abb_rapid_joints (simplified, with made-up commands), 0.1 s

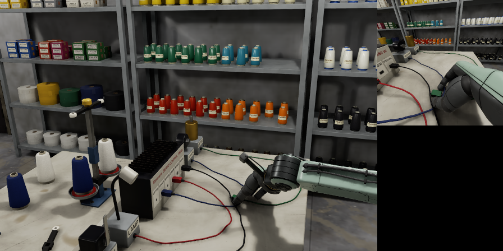R joints 5 -1 88 -43 -57 113, 601 -157 18, 60 -1 -80, -2 -100 0, 13, tips 20 34 149, 20 78 150, 8 53 90, -14 49 80. Torso joints 735. Camera 316 767 599, 41 -84 -34, -90 -43 -3
MoveAbsJ [4.7,-0.8,88.4,-42.9,-57.0,113.4], v10, fine, tool0;
g_MoveTo 12.9;
Set_thumb [20.4,33.7,148.9];
Set_index [20.3,78.4,150.5];
Set_middle [7.8,52.9,89.7];
Set_ring [-13.6,48.7,79.9];
Set_torso [735.0];

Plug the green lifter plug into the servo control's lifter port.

MoveAbsJ [4.8,-0.8,88.2,-42.9,-56.9,113.3], v20, fine, tool0;
g_MoveTo 13.1;
Set_thumb [19.0,33.7,148.9];
Set_index [19.9,78.9,150.5];
Set_middle [7.4,52.1,89.0];
Set_ring [-13.6,48.7,80.0];
